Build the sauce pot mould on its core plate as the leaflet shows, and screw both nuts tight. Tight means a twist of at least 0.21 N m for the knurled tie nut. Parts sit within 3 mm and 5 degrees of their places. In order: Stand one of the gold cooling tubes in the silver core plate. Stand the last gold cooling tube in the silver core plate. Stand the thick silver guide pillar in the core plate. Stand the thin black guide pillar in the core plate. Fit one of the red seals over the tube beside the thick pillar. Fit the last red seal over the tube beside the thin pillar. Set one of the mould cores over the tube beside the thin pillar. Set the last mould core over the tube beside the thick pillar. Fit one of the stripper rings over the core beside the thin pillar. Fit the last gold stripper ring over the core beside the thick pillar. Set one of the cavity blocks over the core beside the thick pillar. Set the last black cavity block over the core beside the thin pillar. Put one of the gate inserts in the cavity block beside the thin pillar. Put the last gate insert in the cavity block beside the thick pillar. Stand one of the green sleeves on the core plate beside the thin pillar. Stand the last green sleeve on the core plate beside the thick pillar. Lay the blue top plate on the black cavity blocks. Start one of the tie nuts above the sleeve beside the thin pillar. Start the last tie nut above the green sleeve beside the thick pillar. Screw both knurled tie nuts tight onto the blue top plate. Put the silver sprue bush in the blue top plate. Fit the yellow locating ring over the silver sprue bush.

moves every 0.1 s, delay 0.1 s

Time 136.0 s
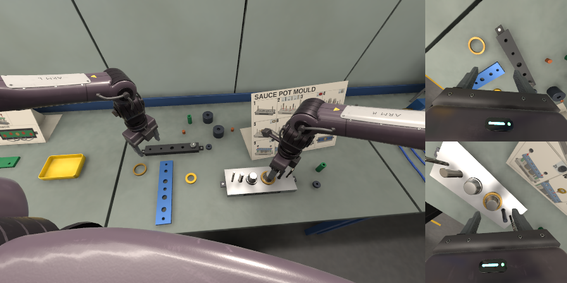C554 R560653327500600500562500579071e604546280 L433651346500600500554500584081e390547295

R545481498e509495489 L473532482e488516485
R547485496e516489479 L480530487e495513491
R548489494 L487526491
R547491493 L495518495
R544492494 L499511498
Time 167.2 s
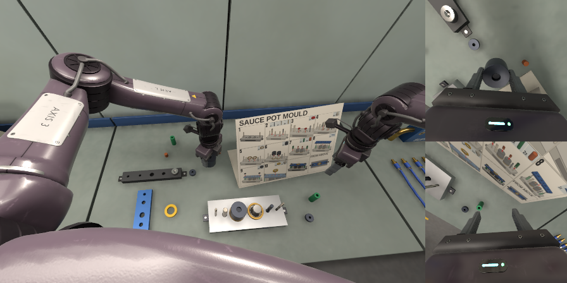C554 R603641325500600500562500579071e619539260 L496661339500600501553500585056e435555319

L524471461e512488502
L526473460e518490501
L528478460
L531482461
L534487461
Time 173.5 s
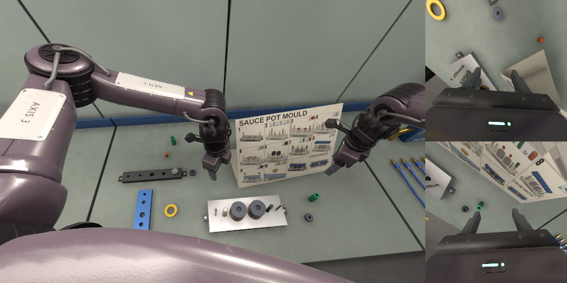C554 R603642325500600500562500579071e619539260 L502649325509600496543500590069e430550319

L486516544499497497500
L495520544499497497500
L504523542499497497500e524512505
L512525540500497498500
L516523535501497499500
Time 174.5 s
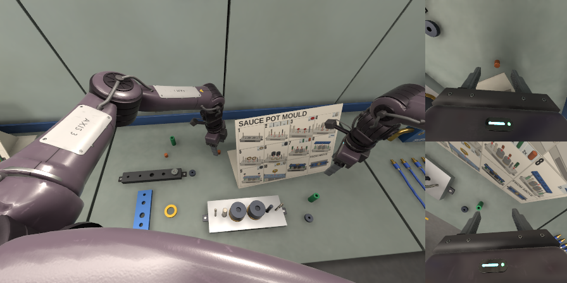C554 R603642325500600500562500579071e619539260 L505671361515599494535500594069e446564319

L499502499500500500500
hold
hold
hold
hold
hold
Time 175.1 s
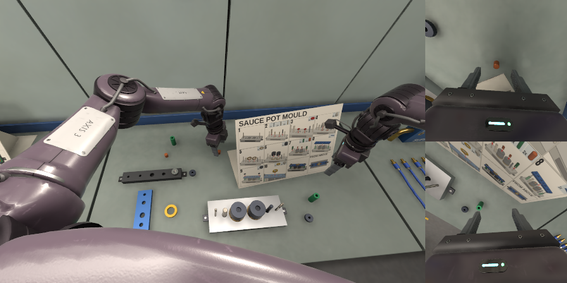C554 R603642325500600500562500579071e619539260 L505672361515599494535500594069e448565319

hold
L498499498
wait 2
L499500498500500500470
L499507498
L498514499
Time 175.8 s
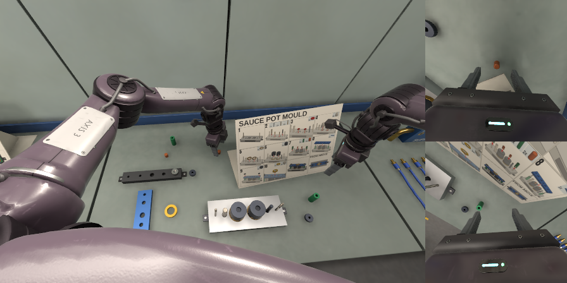C554 R603642325500600500562500579071e619539260 L505672361515599494535500594069e448565319

L498514499
L499511499
L499507499
L498504498
hold
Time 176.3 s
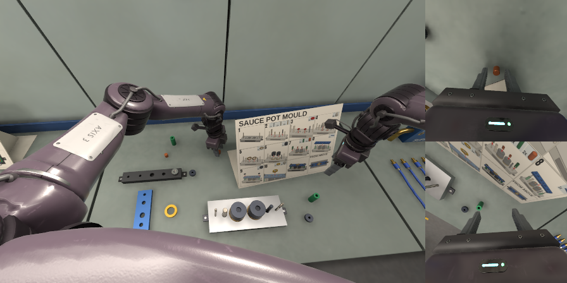C554 R603642325500600500562500579071e619539260 L505679361515599494535500594039e451570318

hold
L499499499
hold
hold
hold
L498499498500500500469
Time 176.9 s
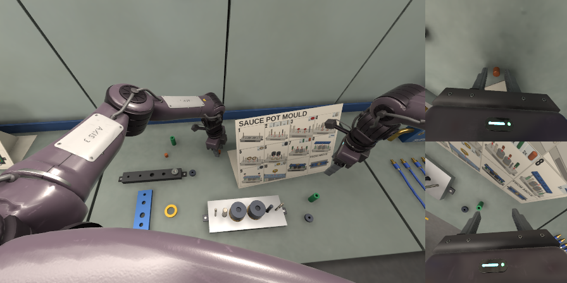C554 R603642325500600500562500579071e619539260 L505679361515599494535500594039e451570317

hold
hold
hold
hold
hold
hold
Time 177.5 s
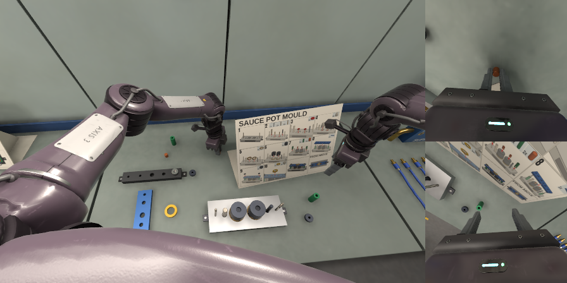C554 R603642325500600500562500579071e619539260 L505679361515599494535500594015e451570318

hold
L498495497
L496488494
L492483486
L488480475500501500500
L486477467500502500500
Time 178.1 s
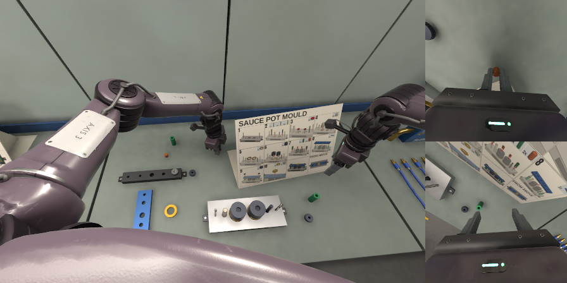C554 R603642325500600500562501579071e619539260 L503675358515599494535500594015e445567318

L487474461e466481499
L491473458499501500500e472483498
L495472457499502500500e478484497
L501472458
L506474458500502500500
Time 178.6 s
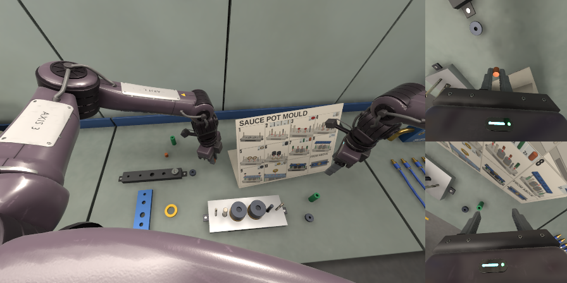C554 R603642325500600500562500579071e619539260 L499661338515599494538500593015e427557318

L512476459
L519476460499501500500
L526479462499502500500
L531483465e530494506
L534488467500502500500
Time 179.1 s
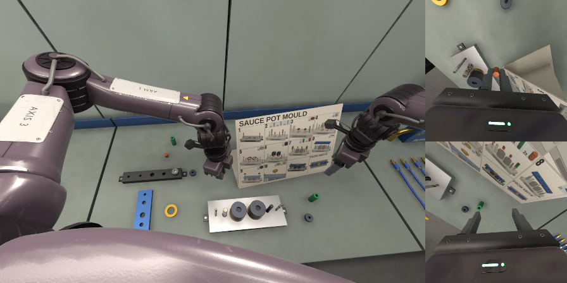C554 R603642325500600500562500579071e619539260 L506649318515599494540500592015e428553319

L537493469
L539499470500501500500
L539506471500501500500
L534511474500502499500
L525516478
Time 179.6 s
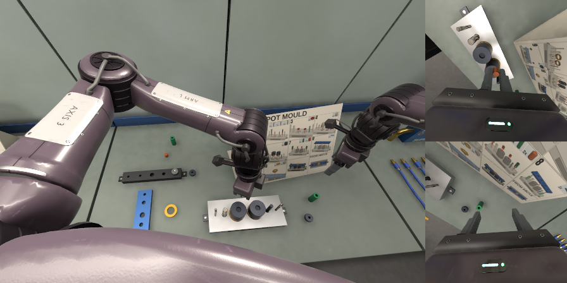C554 R603642325500600500562500579071e619539260 L527645301514599493543500590015e451555320

L515517486e522509495
L505516493
L499513498
L499509499
L499505499
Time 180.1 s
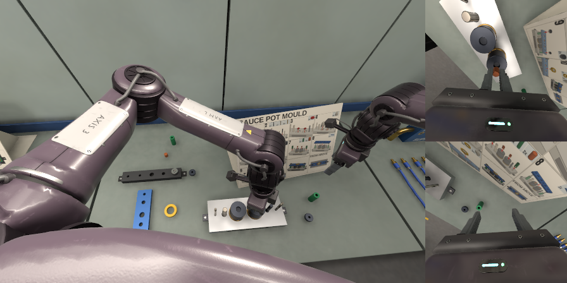C554 R603642325500600500562500579071e618539260 L537654293515599493544500590015e461560318

L499502499
hold
hold
hold
hold
L499500500
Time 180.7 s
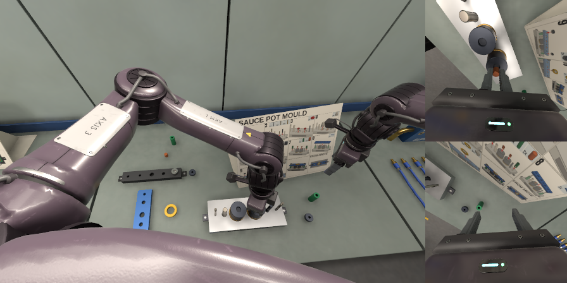C554 R603642325500600500562500579071e618539260 L537656293515599493544500590015e461561318

L499502500
L499503499
L499503498
L499503499
L499504499
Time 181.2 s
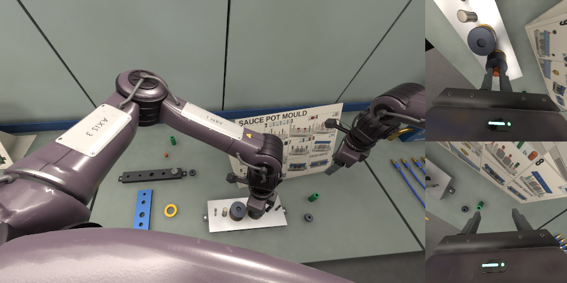C554 R603642325500600500562500579071e618539260 L537657293515599493544500590015e461561318

L498504499
L498504499
L499504499
L498504499
L498504499
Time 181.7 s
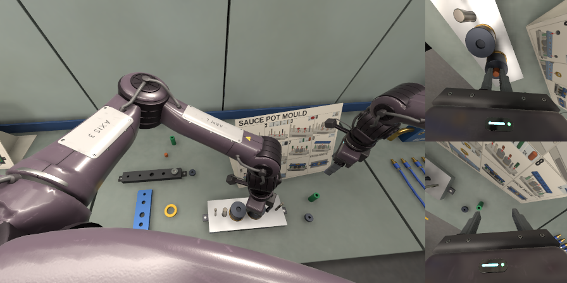C554 R603642325500600500562500579071e618539260 L538660293515599493544500590015e462563317

L498503499
L499499499
hold
hold
hold
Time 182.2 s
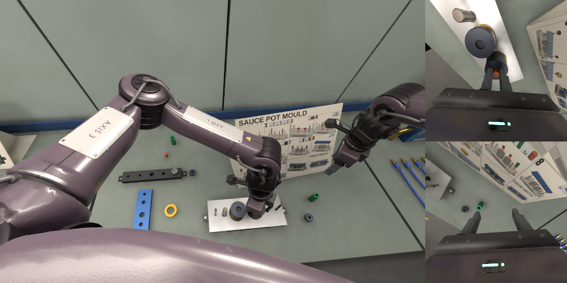C554 R603642325500600500562501579071e618539260 L538660293515599493544500590015e462563317

hold
L498499499
L498499499500500500523
hold
hold
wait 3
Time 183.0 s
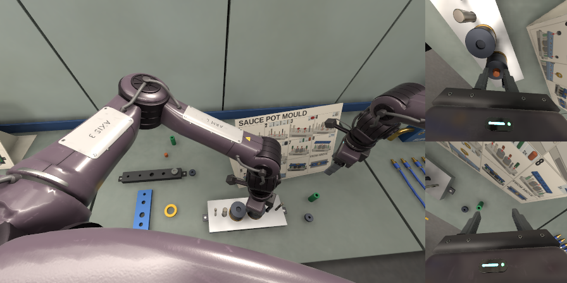C554 R603642325500600500562500579071e618539260 L537660293515599493544500590038e462563317

hold
L497495500
L495487501
L485482507
L472482514
